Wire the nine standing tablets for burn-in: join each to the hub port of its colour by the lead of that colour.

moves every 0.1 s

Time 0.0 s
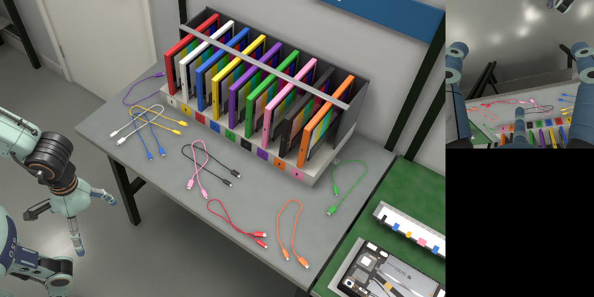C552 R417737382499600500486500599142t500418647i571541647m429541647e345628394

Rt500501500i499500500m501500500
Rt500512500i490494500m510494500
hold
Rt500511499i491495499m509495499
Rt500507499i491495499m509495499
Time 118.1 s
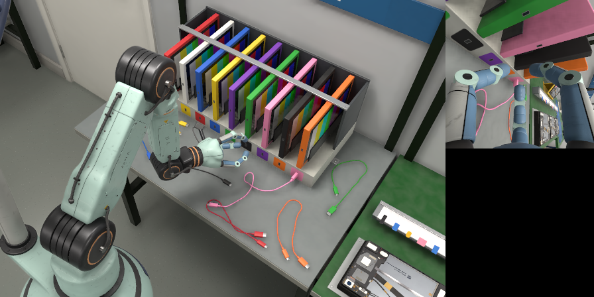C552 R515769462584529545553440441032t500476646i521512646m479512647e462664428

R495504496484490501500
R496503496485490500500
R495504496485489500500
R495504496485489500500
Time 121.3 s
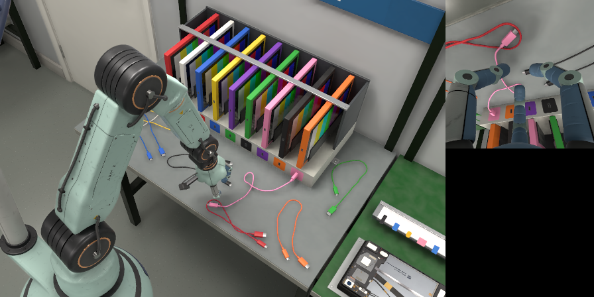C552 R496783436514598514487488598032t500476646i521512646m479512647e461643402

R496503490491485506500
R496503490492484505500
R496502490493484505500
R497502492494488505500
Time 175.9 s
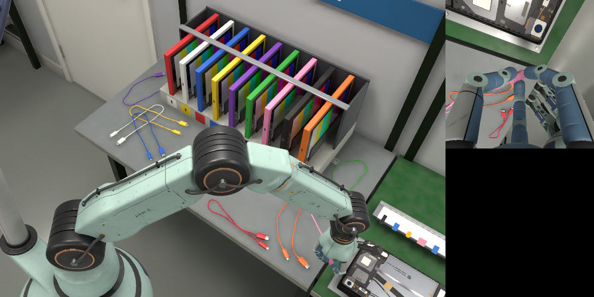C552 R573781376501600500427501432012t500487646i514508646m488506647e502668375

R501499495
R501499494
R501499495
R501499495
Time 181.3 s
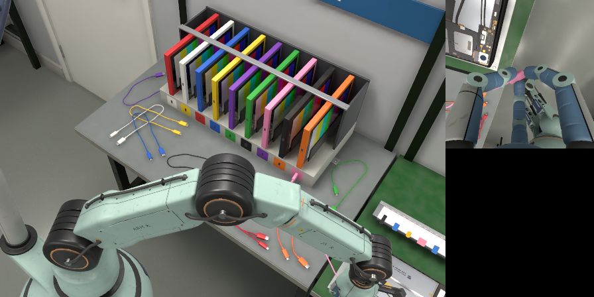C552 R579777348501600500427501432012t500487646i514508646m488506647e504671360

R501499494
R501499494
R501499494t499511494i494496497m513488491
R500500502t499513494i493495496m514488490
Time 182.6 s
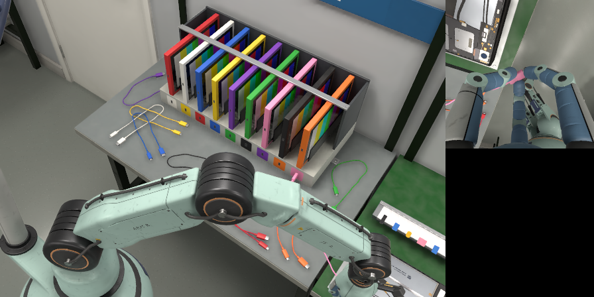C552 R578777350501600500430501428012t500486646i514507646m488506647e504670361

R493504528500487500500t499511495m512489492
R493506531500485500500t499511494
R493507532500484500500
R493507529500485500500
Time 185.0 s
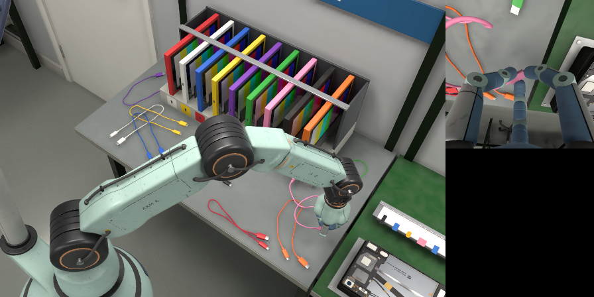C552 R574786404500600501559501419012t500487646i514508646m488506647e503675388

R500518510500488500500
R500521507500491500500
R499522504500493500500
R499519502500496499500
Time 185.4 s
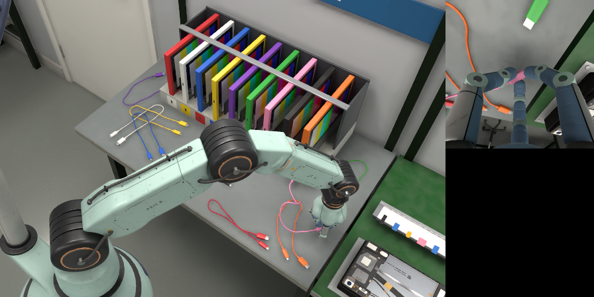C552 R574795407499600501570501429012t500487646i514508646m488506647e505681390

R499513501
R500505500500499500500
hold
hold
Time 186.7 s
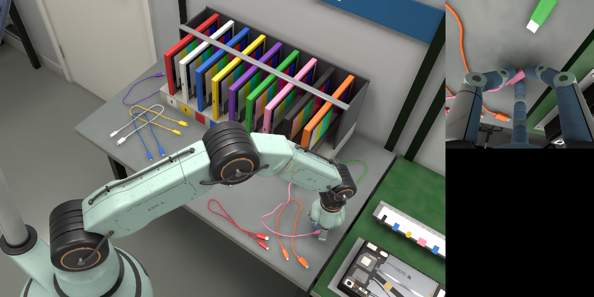C552 R573798407500600501572501430017t500484647i515509646m486508647e506683391

Ri500499500
Rt500498500i499500501m498501500
Ri500500501m498501500
hold
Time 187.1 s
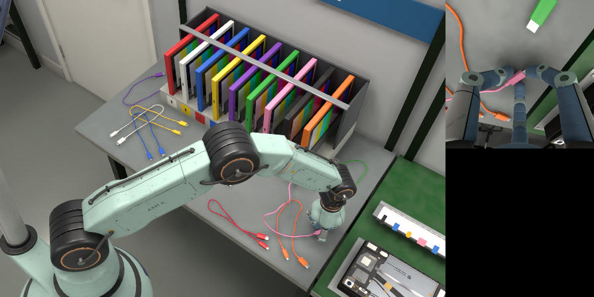C552 R573798407500600501572501430021t500481647i516509646m484510647e506683391

R500499500t500499500i501501500
R500497500
R500495500
R500491500
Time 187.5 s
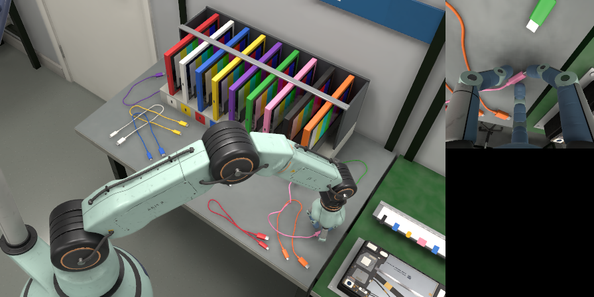C552 R573797407500600500572501430023t500480647i517510646m483510647e506682391

R500484500
R500485500
R500492500
hold
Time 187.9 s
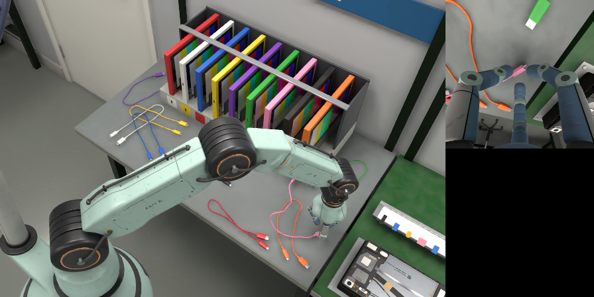C552 R573792407500600501572501430023t500480647i517510646m483510647e504679390

hold
hold
R499497500502503500500t500505500i496498500m505497500
R498494499505506500500
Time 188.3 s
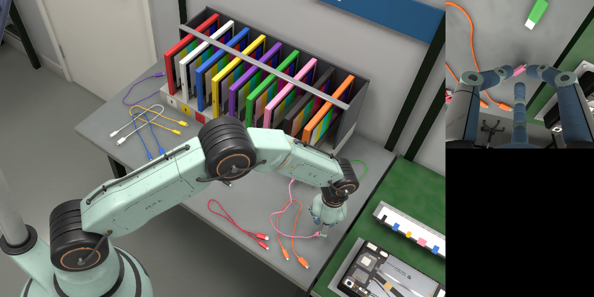C552 R573791407500600503570502428020t500483647i516509647m485509647e504679390

R497491497508509500500i496498500
R496490496511511500500t500504498i495497498m505497497
R496490496512513500500t500501500i499499500m501500500
R495494497512514500500
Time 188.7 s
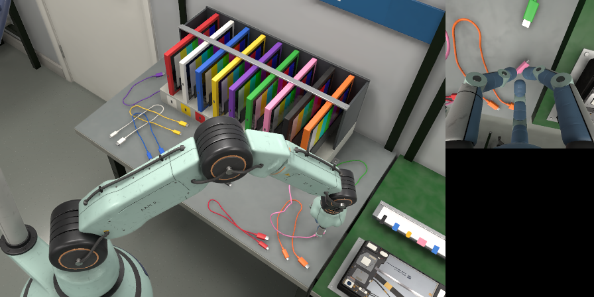C552 R572787406502598518556514419011t500486646i512507646m489507646e503673385

R496496497512514500500t500499501m498501501
R496498497511514500500
R496498497511514500500
R496500497510514500500
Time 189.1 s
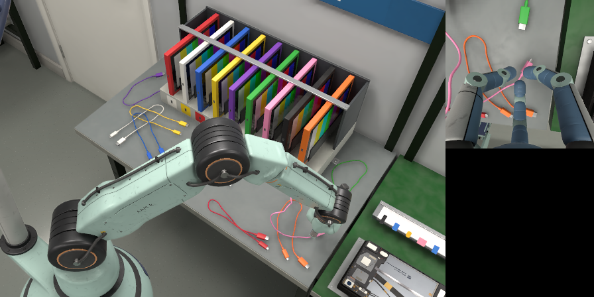C552 R570786406507594533538528412013t500486647i513507646m487508647e501669380

R496500497510514500500
R496500498510515500500
R496500497510515501500
R495501498509515501500
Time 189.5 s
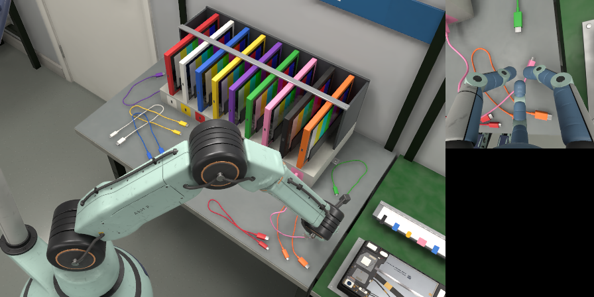C552 R568786405515589544518541411013t500486647i513507646m487508647e500666377

R496501498509516500500
R496501498509516500500
R496501498508515501500
R495501498508516501500
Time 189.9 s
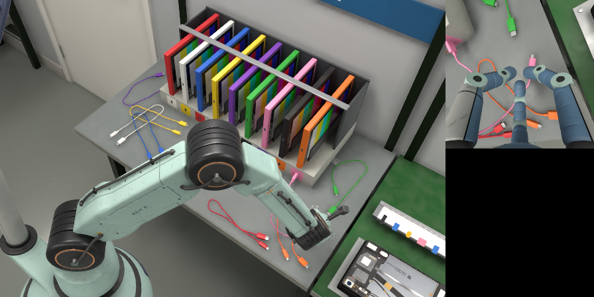C552 R567786404526583549496552415013t500486647i513507646m487508647e499664375

R496501498508516501500
R496501498507516501500
R496501498507516501500
R496500499507516501500
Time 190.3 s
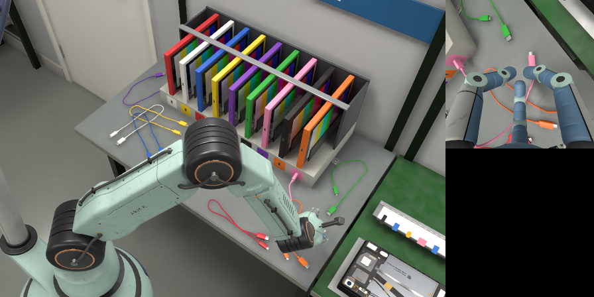C552 R565786403537578550475561425013t500486647i513507646m487508647e498663375

R496500499507516501500
R496501499507516501500
R497501499507517501500
R497501499506517500500
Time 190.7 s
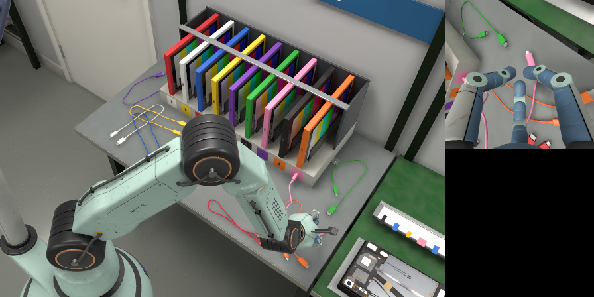C552 R564786403549573547457567439013t500486647i513507646m487508647e497662376

R496501499506517500500
R496501499506517500500
R496501499506517500500
R496501499505516500500
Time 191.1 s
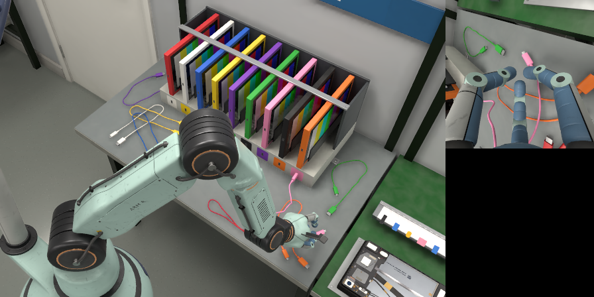C552 R563787402560570540444572458013t500486647i513507646m487508647e496661379

R497501498504513500500
R498502499503509499500
R500511500
R501520500
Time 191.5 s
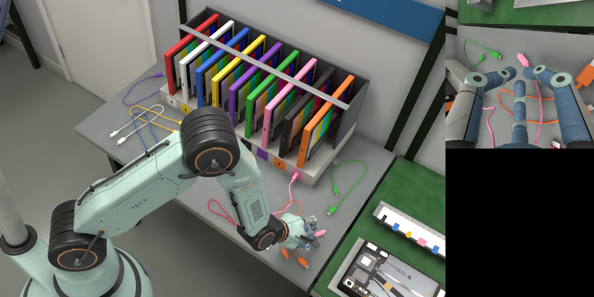C552 R562790402564568535441573467013t500486647i513507646m487508647e497663382

R501519500
R501513501
R501507501
R500502500
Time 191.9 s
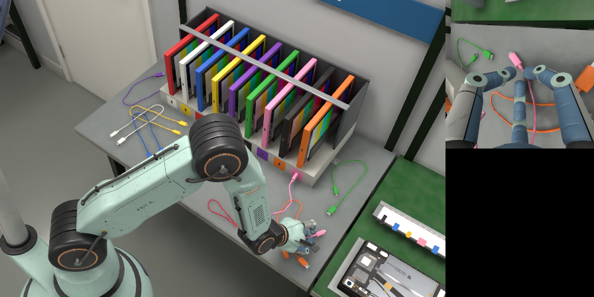C552 R563795402564568535441573467013t500486647i513507646m487508647e500668383

hold
hold
Rt500495500
hold
hold
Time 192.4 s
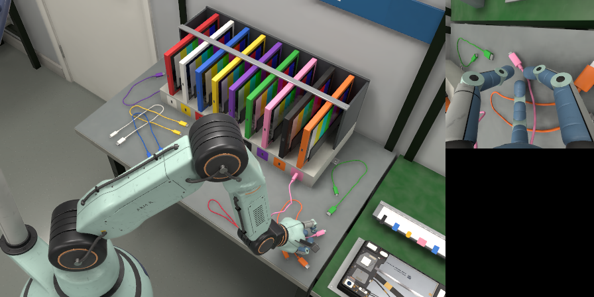C552 R563795402564568535441573467016t500482647i513507646m487508647e500668382

hold
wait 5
R501500501
R503501501
R505501502
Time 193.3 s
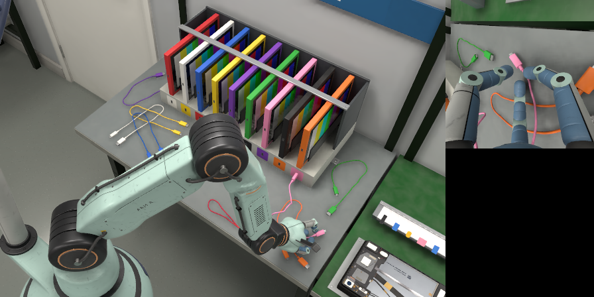C552 R563795402564568535441573467016t500481647i513507646m487508647e500668383

R505501502
R505500502500499500500
R506500502
R505501502
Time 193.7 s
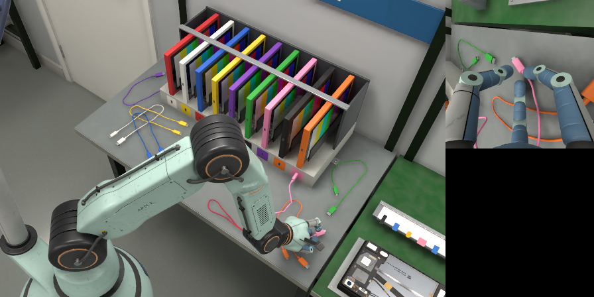C552 R566795403564568536441573466016t500481647i513507646m487508647e501669383

R504502502
R505503502
R505503502
R503503502
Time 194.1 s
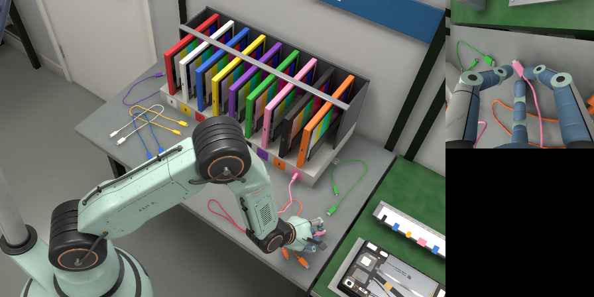C552 R568796404564568536441573466016t500481647i513507646m487508647e502671383

R502503501
R501503500
R501503500
R500502500
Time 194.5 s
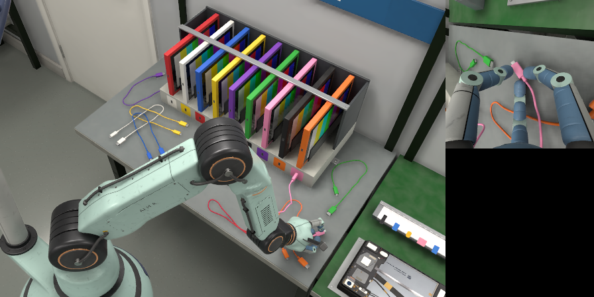C552 R568798404564568536441573466016t500481647i513507646m487508647e502672383

R500502500
R500503500
R500503500
R500503500
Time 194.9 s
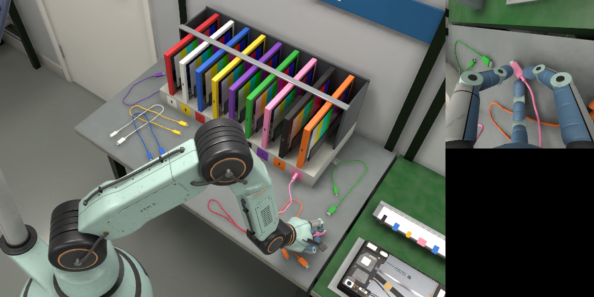C552 R568798404564568536441573467015t500481647i513506646m487506646e503672383

R500504500
R500500500
hold
hold
hold
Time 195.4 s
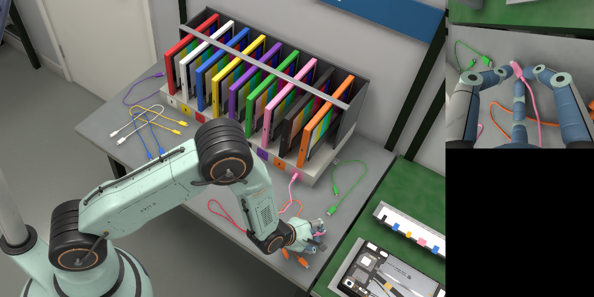C552 R568798404564568536441573466015t500481647i513506646m487506646e503672383

hold
hold
R501499501500499501500
R501498502
R500500502
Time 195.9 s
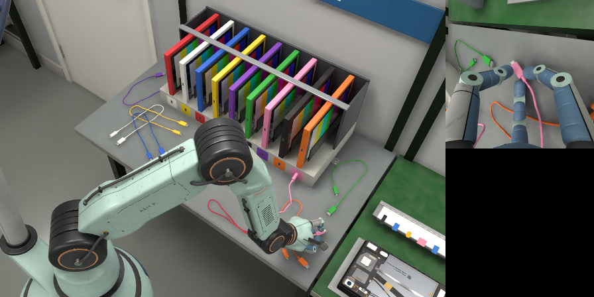C552 R568798404563569536440573466016t500481647i513507646m487507646e502672383

R500502501
hold
R500501500
hold
Rt500505500m504499500
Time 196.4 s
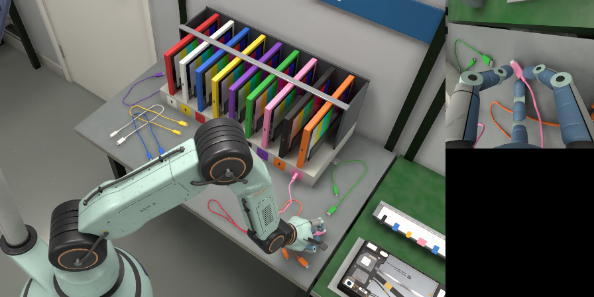C552 R568798405563569536441573466016t500481647i513506646m487506646e503672383

R500501500
R500502500t500505500m504499500
R499502500500501499500t500505500m500501500
R499503500t500505500
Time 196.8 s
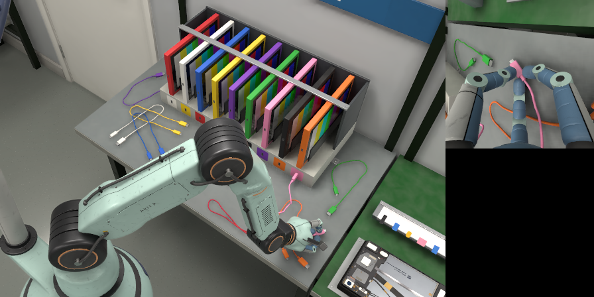C552 R568798405564568536441573466010t500487647i513505646m490505646e503673384

R500503500500500500500t500505500
Rt500502499i497501499m503500499
Rt500505497i492499497m507498497
Rt500506497i492499497m508497497
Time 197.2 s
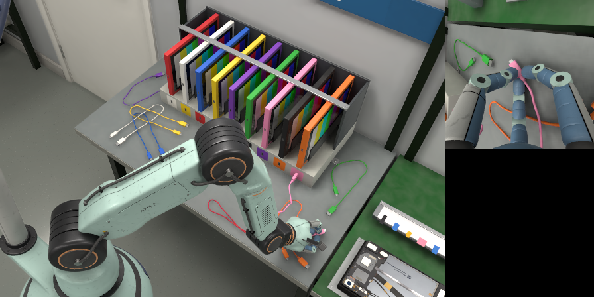C552 R568799405564568536441573466006t500489647i512504645m491504645e503673384

hold
Ri494499498
hold
hold
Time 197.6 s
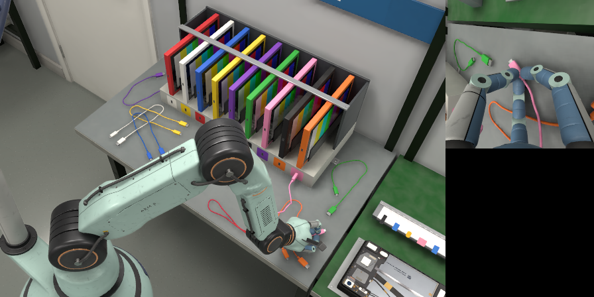C552 R568799405564568536441573466004t500490646i511503645m492503645e503673384

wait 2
R501500500
R501498500
R501495500i494499498
R500490500t500504498m506497497
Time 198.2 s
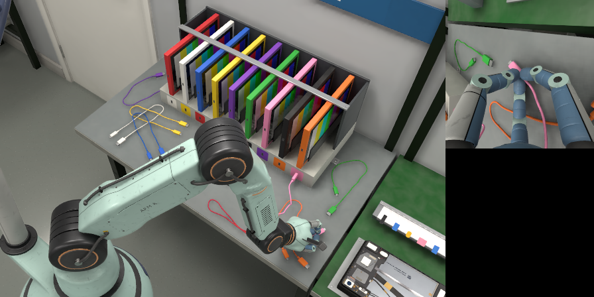C552 R568798404564568536441573466002t500492646i509504645m492504646e502672384

R500486500t500505497i494498497m507496496
R500482500i493497496m509496495
R500483500t500506497i492497496m510495495
R500490500t500507497i491496495m511494494
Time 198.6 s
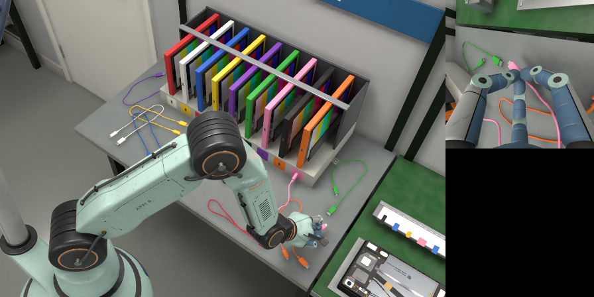C552 R568791404564568536441573466001t500493645i509504645m492504646e499666383

R500497500t500507496i490496494m512494493
Rt500508496i488495494m513493492
Rt500509495i487494493m514492491
R500499500t500510495i486494492m515492490
